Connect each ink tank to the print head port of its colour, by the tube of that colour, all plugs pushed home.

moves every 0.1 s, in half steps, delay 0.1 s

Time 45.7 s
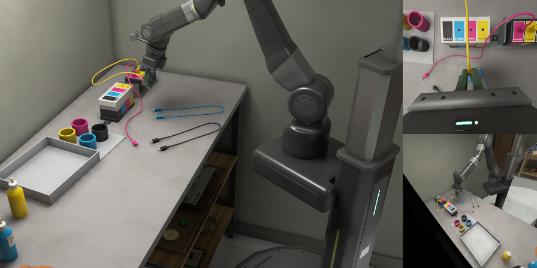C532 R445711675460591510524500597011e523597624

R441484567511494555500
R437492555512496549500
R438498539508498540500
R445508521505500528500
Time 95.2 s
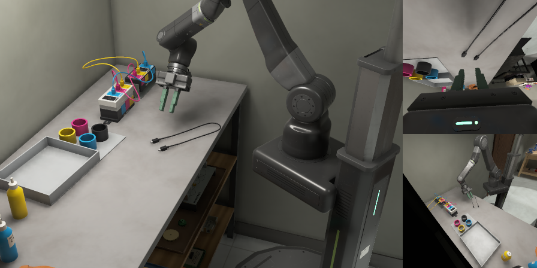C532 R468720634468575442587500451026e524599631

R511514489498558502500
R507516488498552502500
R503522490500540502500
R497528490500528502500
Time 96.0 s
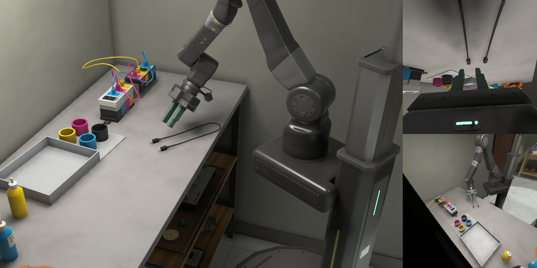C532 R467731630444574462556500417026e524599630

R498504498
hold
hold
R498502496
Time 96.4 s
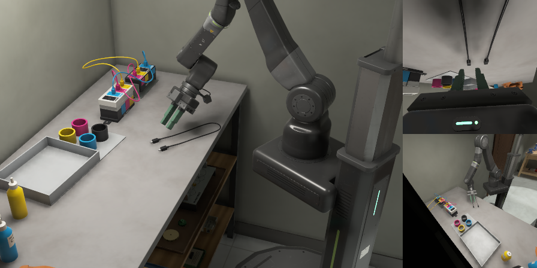C532 R467731630444574462556500417026e523599630

R492508494
R483518489500502500500
R477526485
R475530485
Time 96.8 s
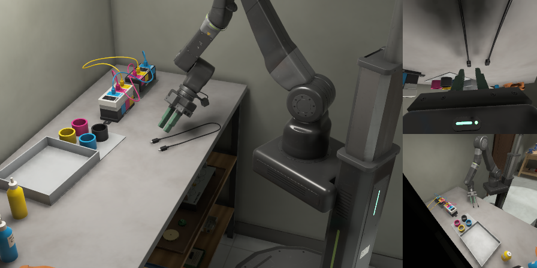C532 R463735628444574462556500417026e519602631

R477532485500502502500
R483526489
R490518493
R496510496
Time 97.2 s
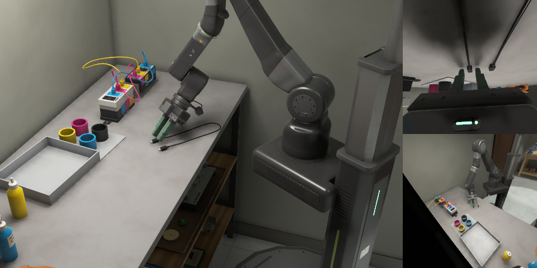C532 R458741626443574463555500416026e513607632

R498506498
hold
hold
R502498498500500500474
hold
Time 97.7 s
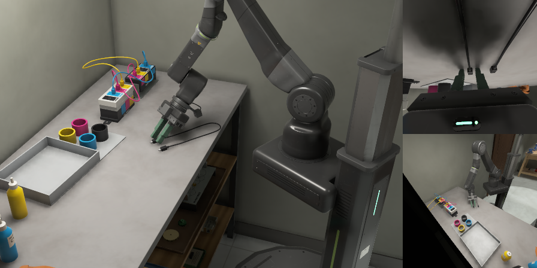C532 R458742625443573463555500416026e512608632

hold
hold
hold
hold
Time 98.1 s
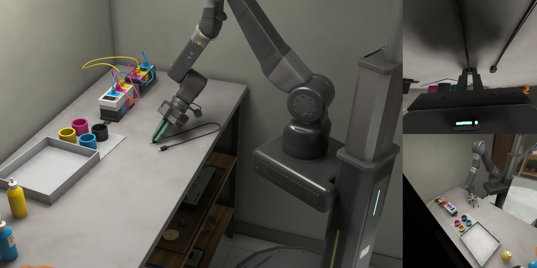C532 R458742625443574463555500416011e512608632

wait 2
R504488500
R504476500
R504462504502494500500
R506452508502488498500
R507452518504476496500
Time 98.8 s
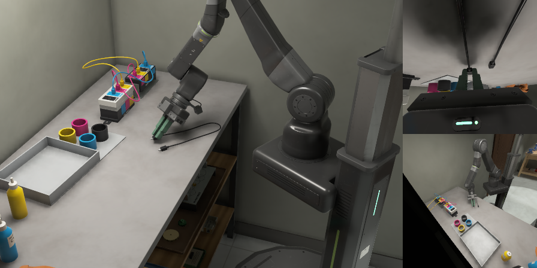C532 R458736626445574462557500418011e517603629

R513458529506462494500
R516470541508450490500
R520478547510442491500
R519482551512438493500
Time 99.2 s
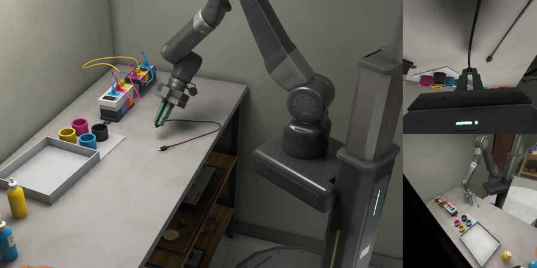C532 R461728633463579451580500440011e519602630

R521484553514438495500
R521484553514438495500
R521482555514438497500
R519482557514438499500
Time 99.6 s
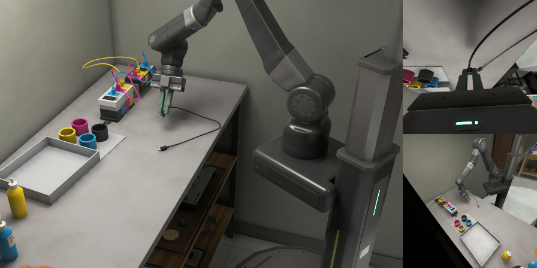C532 R465725645491585448599500483011e516605633

R517482557514438501500
R517484557514438501500
R517484557514438503500
R517482557514438507500
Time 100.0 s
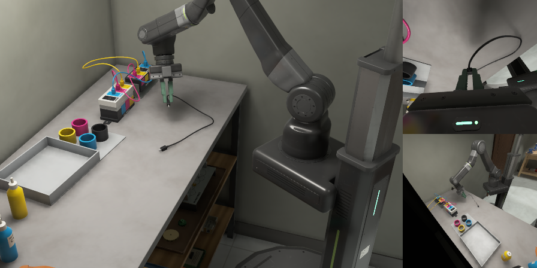C532 R469721658513590458595500530011e513608634

R515482561514440509500
R507484568517446511500
R496486576523452517500
R484486585529462527500
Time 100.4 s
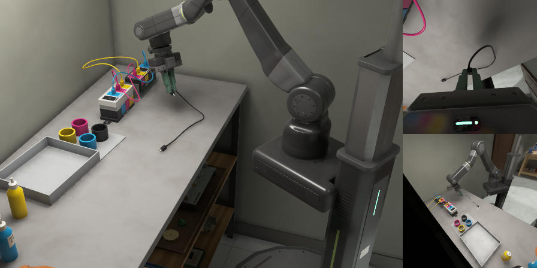C532 R471718672520595477574500567011e514607634

R473486597534472538500
R463486606536482544500
R454486610537486550500
R452484610537488554500
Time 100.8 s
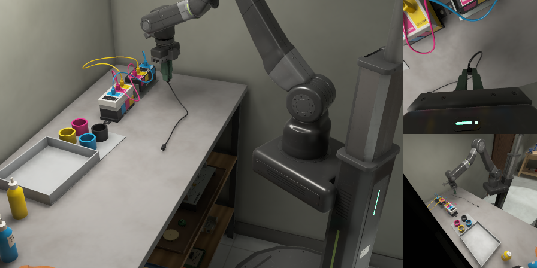C532 R464715694495600503559500581011e520604637

R452482608535488554500
R451484602533490552500
R447488593530492550500
R446492577524494543500
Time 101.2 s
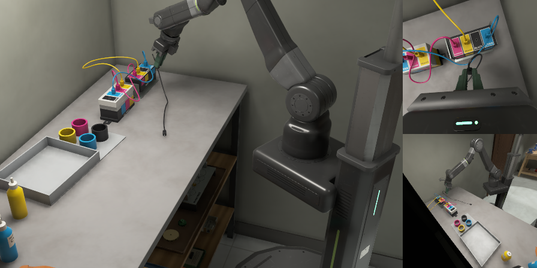C532 R453712717458587525551500586011e523606644

R447500559520498535500
R452508540515500527500
R461516524509500518500
R477522513505502512500
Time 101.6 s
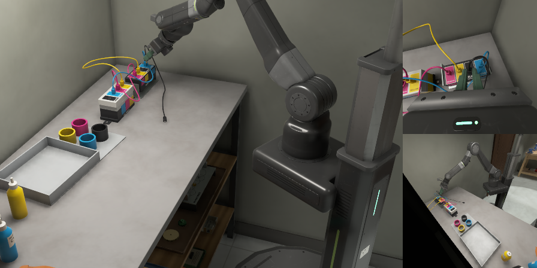C532 R442713729439571535549499587011e520613650

R490522505
R498516500500500502500
R500508498
hold
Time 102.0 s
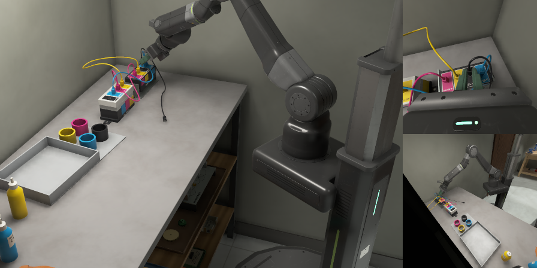C532 R439718730436568536549500587011e518616652

hold
hold
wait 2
R500506498
R498514498
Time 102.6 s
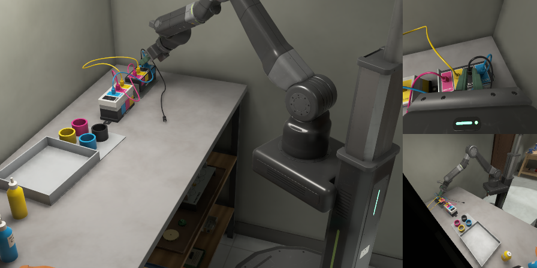C532 R439718730436568536549500587011e518616652

R498516500500500502500
R500512500
R502514498
R500522498
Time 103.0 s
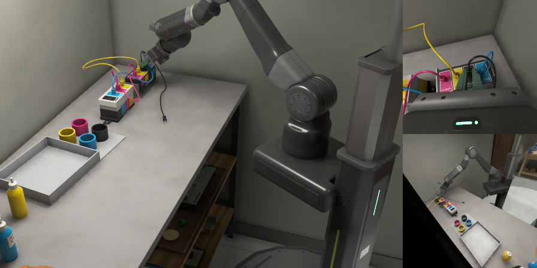C532 R439721730435567536549500587011e517618653

R500532498
R500540498
R500550498496500494500
R498556498
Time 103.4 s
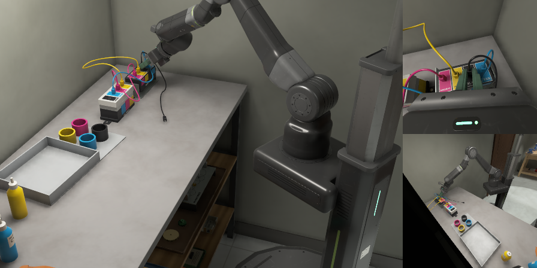C532 R439723730434565537549500587011e517619654

R498552498493498488500
R498552498491498486500
R498552500489500481500
R498550500489500481500
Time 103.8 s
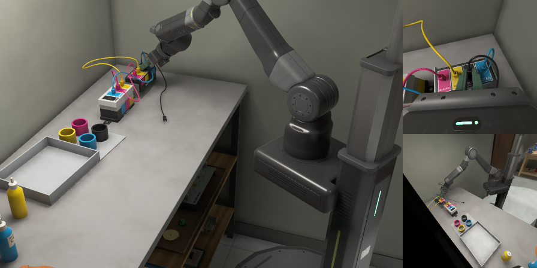C532 R439723730437568536549500587011e516620654

R498536500493498490500
R498520500496498498500
R500506498500500500500
R500494498500500502500
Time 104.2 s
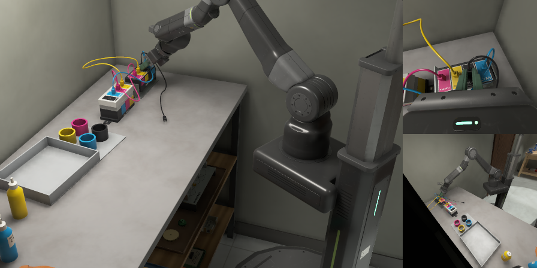C532 R439723730437569536549500587011e516619653

R500492500500500502500
R500490500
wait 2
R502496498500500500500
hold
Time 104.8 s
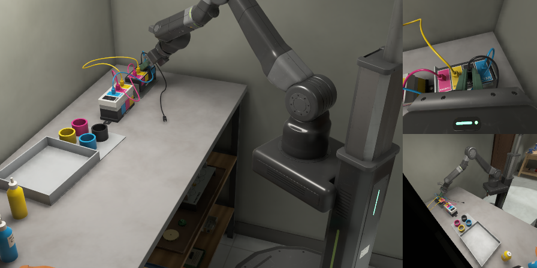C532 R439723730437569535549500587011e516618653

hold
hold
R502498498
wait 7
R502498498500500500510
hold
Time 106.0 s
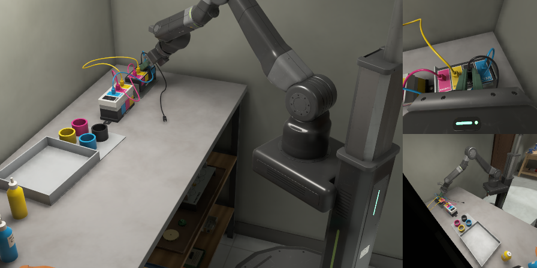C532 R439723730437569535549500587011e516618653

hold
hold
hold
R504492498
R508482494502500502500
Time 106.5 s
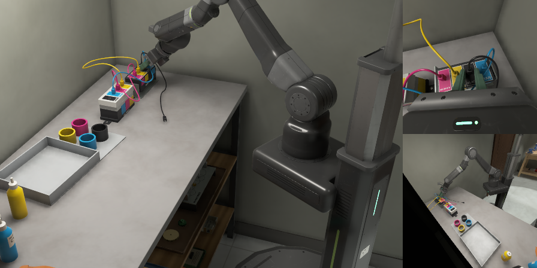C532 R439723730437569535549500587021e517618653

R519470489
R527464483500500500500
R531466478496502494500
R531470472491502486505
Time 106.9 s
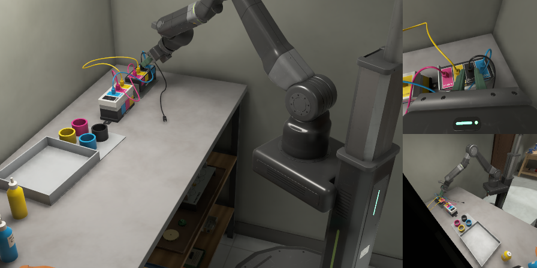C532 R444717728437569536550500587021e521611649

R530482465483506473500
R528496461478510463500
R522502459472510455500
R522506457468512450500
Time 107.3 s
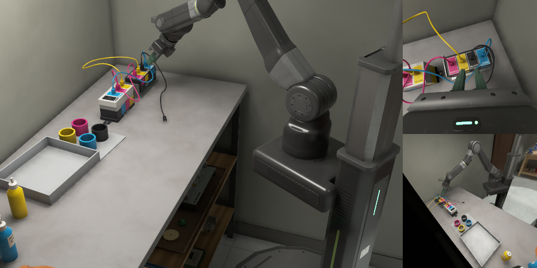C532 R449714720456586527554501584026e520609644

R522506455466514450500
R522504453466514452500
R523502451464512454500
R523502451462512454500
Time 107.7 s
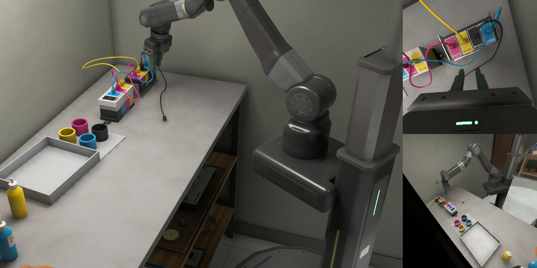C532 R454715710492599506562500578026e512616645

R521502451460512456500
R519502447460516458500
R517506445462524464500
R517512441465530470500
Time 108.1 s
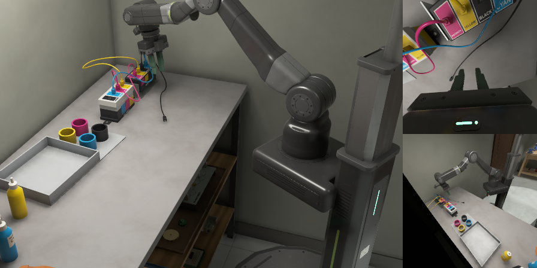C532 R458716700523595477571500570026e504629650

R515518439469540478500
R513522435473548485500
R511524434475550489500
R507526438474548491500
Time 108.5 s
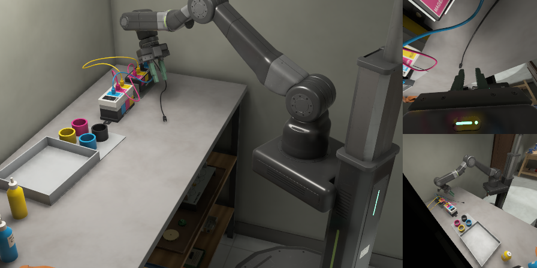C532 R461720686525583449590500544026e504632653

R507530446478542493500
R506534454484532497500
R506532464492518500500
R505530474496508500500
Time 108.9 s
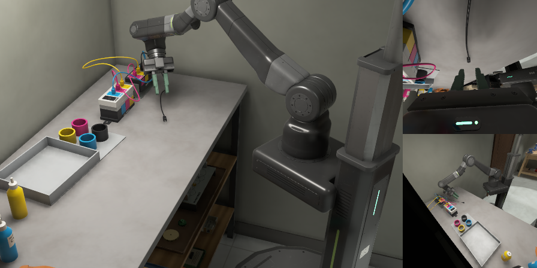C532 R462727675512573433598500518026e505632654

R503522482
R503514490
R502506496
R502502498
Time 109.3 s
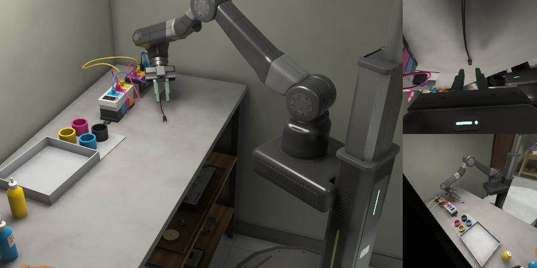C532 R462731672511573432599500516026e505633654

hold
hold
R502502494
R505508488
R505518478
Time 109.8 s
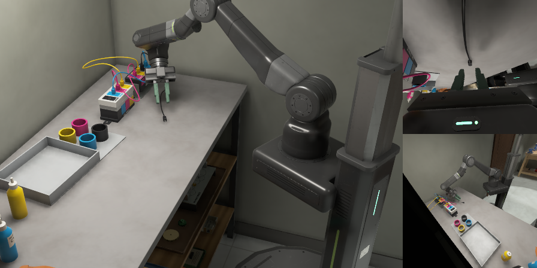C532 R463732671511573432599500516026e504633654

R506526470
R508530468
R507528472
R505524478
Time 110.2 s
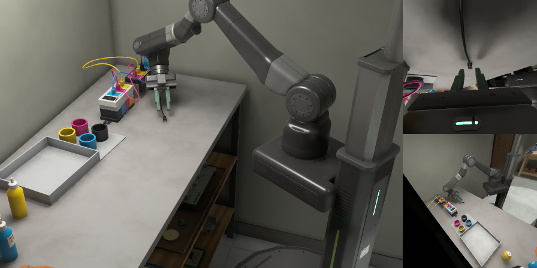C532 R464738665511573432599500516026e503633652

R505518486
R502510492
R502506496
hold
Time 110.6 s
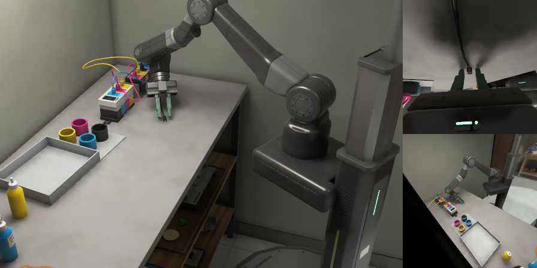C532 R464742662511573432599500516026e502634652

hold
R502498498502500500474
hold
hold
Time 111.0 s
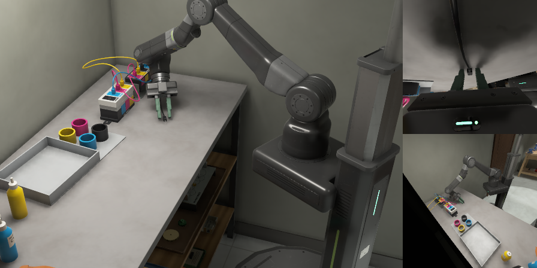C532 R464742662511573433599500516026e502634651

hold
hold
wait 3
R502488500
R500476500
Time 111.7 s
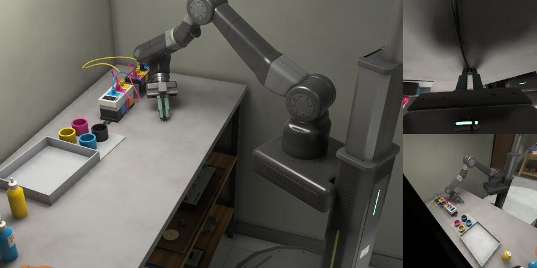C532 R464742662511573433599500516011e502633651

R500458500502496500500
R498446498504488500500
R492438500508476502500
R488438499512464505500
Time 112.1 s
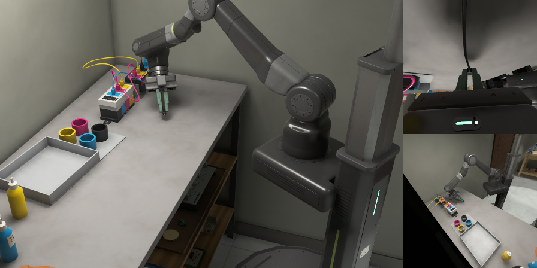C532 R463733662515575435597500522011e503627647

R482442499518452507500
R480448499520444509500
R476448501519442511500
R474450503517440515500
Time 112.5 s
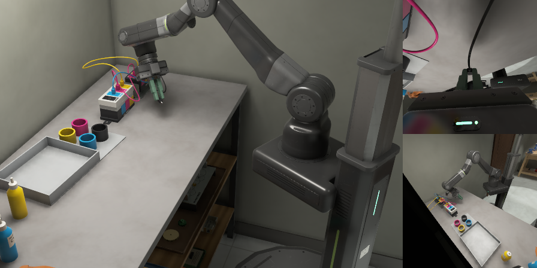C532 R459721663531583454582500557011e501622636

R474450503517440517500
R472450503515442519500
R468456500515448525500
R466466500516456531500
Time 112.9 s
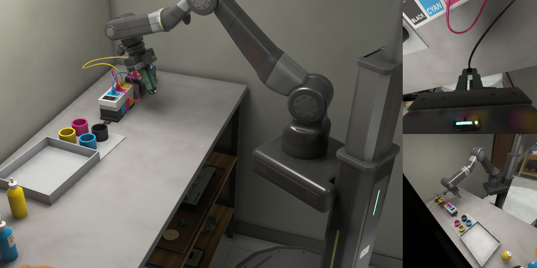C532 R452710663534592480550500587011e503615627

R466480500518466539500
R462490498518476547500
R458500498517486555500
R456504498517490561500
